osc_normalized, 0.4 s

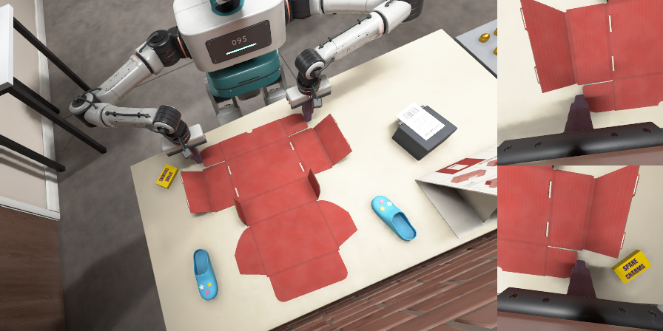R 373 -260 843, 0 -1 -100, 5 -100 1, 0. L 350 152 842, 0 1 -100, 6 -100 -1, 0. Base. Camera 846 -60 1673, -42 -4 -91, 27 95 -17

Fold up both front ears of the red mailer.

[-0.005, 0.071, 0.178, 0.000, 0.000, 0.000, 1.00, -0.002, -0.070, 0.184, 0.000, 0.000, 0.000, 1.00, 0.000, 0.000, 0.000]
